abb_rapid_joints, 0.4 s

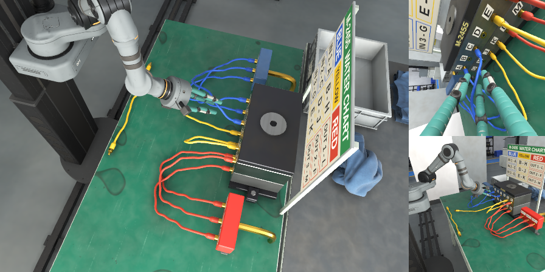R joints -33 74 45 121 -59 -58 -117, 657 -29 183, 75 32 -58, 8 -91 -41, 33. Torso joints 834. Base. Camera 717 -647 1081, -6 48 -88, 97 23 6
MoveAbsJ [-32.8,73.5,44.7,120.7,-59.1,-57.8,-117.4], vmax, fine, tool0;
g_MoveTo 32.8;
Set_torso [833.8];
Set_base [0.0,0.0,0.0];

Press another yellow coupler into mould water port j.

MoveAbsJ [-22.3,66.5,49.2,115.6,-78.7,-64.6,-113.7], vmax, fine, tool0;
